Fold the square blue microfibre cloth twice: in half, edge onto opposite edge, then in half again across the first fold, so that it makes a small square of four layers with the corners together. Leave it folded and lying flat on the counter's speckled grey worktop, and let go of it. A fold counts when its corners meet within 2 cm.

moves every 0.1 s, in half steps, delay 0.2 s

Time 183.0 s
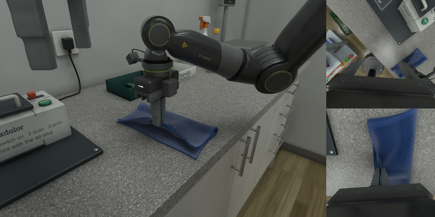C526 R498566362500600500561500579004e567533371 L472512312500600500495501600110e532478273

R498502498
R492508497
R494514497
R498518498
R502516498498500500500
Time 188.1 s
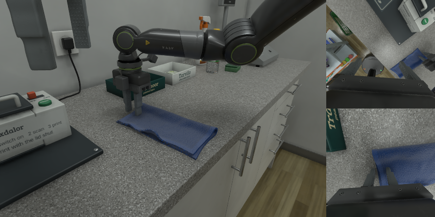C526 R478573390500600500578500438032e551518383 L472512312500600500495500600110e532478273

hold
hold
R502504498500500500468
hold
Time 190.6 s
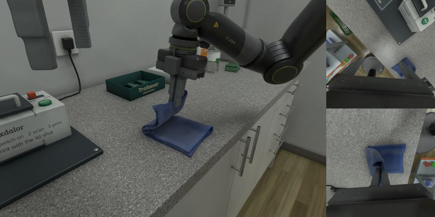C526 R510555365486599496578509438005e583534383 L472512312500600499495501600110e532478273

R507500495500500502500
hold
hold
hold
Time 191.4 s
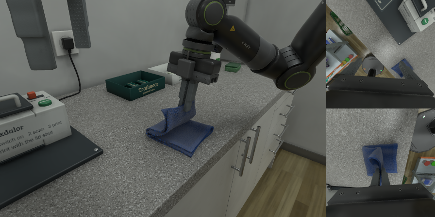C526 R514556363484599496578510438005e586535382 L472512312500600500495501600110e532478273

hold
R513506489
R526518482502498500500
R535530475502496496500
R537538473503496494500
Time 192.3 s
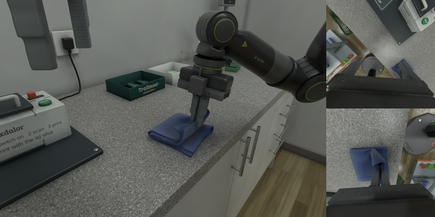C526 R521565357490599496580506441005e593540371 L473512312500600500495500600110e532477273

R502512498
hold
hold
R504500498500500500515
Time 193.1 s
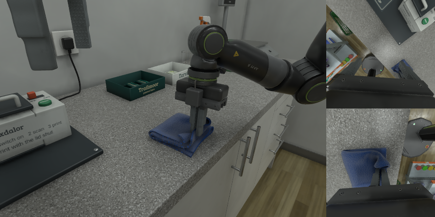C526 R521570357496600494581500442011e592540370 L472513312500600500495501600110e532477273

hold
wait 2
R502496496
R507490495
R509480493500500504500
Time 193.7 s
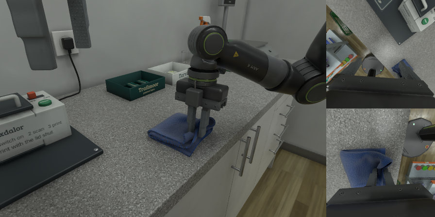C526 R521570357496600494581500442020e592540370 L472512312500600500495501600110e532478273

R513472489499500510500
R517458488496500518500
R523438486494502523500
R529426493491502527500
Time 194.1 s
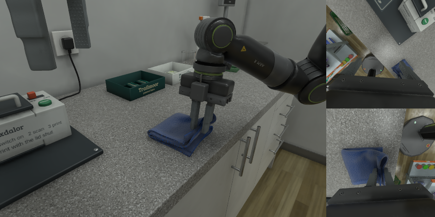C526 R524564355489599493581505441020e596540371 L472513312500600500495500600110e532478273

R536422505491502529500
R537432510492502525500
R533448509492502517500
R522466506493502509500
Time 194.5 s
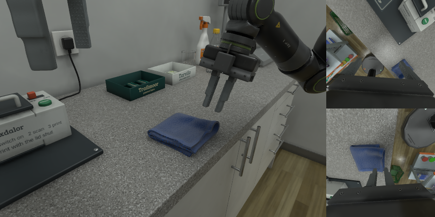C526 R531548356468594487578518439020e606535386 L473512312500600500495501600110e532477273

hold
hold
hold
hold
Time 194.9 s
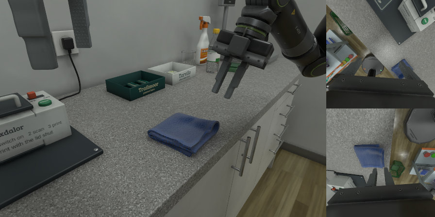C526 R533544357464592485576519438020e609530394 L472512312500600499495501600110e532477273

R504498498
hold
hold
hold
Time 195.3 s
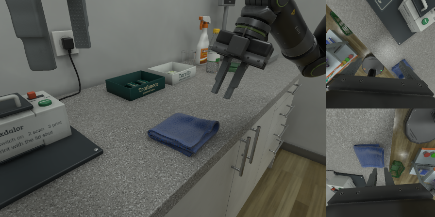C526 R533544357464592485576519438020e609530394 L472512312500600499495501600110e532477273

hold
hold
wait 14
R500506500502500496500
R496516504505500490500
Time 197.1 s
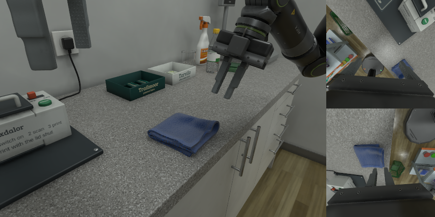C526 R533544357465592485576519438020e609530394 L472512312500600500495501600110e532477273

R493522505508500485500
R491528507510500481500
R487540509510500483500
R487552513510500485500
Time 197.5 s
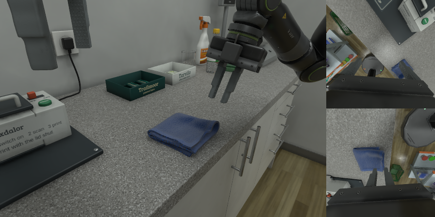C526 R531549359475596489578514439020e604534388 L472513312500600499495501600110e532477273

R490560515510500483500
R496560516510500483500
R503552514510500483500
R507540511508500485500
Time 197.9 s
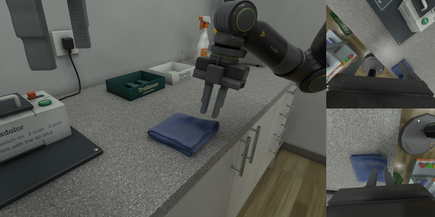C526 R529562362488599496580508440020e601537379 L472512312500600500495501600110e532478273

R507530507503500488500
R507522507503500492500
R508516505503500494500
R506512503501500494500
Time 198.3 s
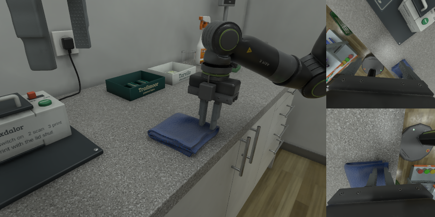C526 R530570364497600500580502440020e600539376 L472513312500600500495501600110e532478273

R504506500
hold
hold
R504498498
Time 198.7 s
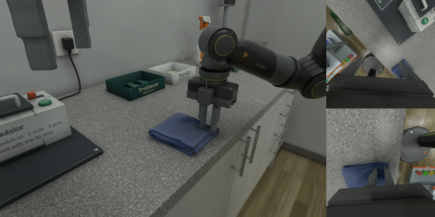C526 R530571365500600500580500440020e599539376 L472513312500600500495500600110e532477273

R502486498500500504500
R500474496499500510500
R493462487496500516500
R484458476496500518500
R470468459492498515500
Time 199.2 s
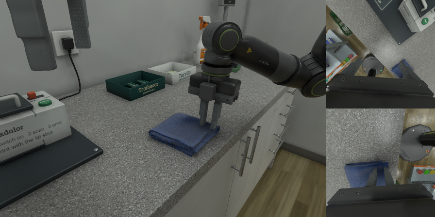C526 R529566364493600498580505440020e600538378 L472512312500600499495501600110e532477273

R455482443491496511500
R450498439488494503500
R453510441484492496500
R466522457489492491500
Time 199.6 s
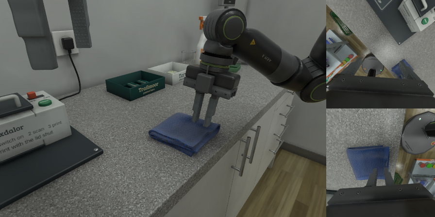C526 R520562353486599491581507442020e593540370 L472512312500600500495500600110e532477273

R482530476493494489500
R493528487495496489500
R499524492497498490500
R501518494499500492500
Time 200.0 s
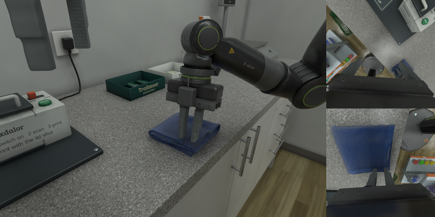C526 R515569347494599484584496446020e586540365 L472512312500600500495501600110e532478273

R500514496501500494500
hold
hold
hold
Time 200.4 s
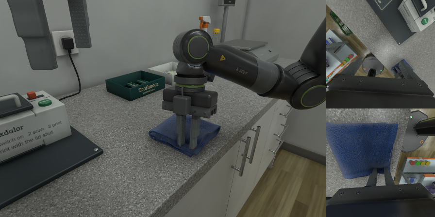C526 R515571347499599484584492446020e584540364 L472512312500600500495500600110e532478273

R502494498
R502482498500500502500
R502466498497500506500
R506450499497502514500
R520430504496506524500
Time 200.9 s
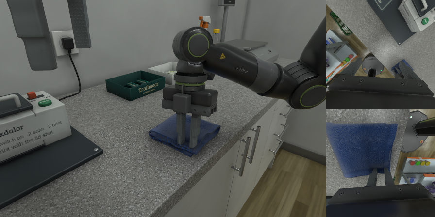C526 R514569347498599483584493446020e584540365 L472513312500600499495501600110e532477273

R537416510495508530500
R555420517499510534500
R566434521505510535500
R561452518505508529500
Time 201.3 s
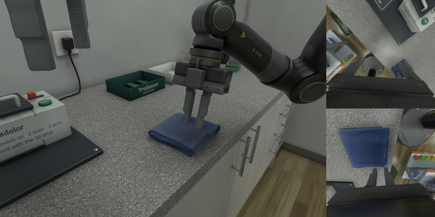C526 R519553348479596481581507442020e595539375 L472512312500600500495500600110e532478273

R545468512504506520500
R523484506503504510500
R508494501
R502498498500500500500
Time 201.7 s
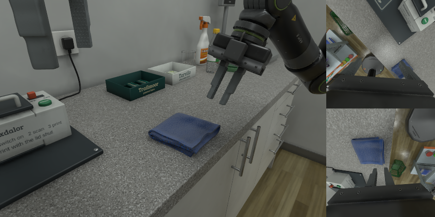C526 R531544352460591486575524438020e609537381 L473512312500600499495501600110e532477273

hold
hold
hold
hold
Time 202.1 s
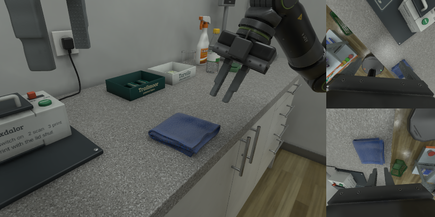C526 R531544352460590486575524438020e609536382 L472513312500600499495501600110e532477273

R502500498500500500540
R500500498500500500540
R502498498500500500540
R502498496500500500540
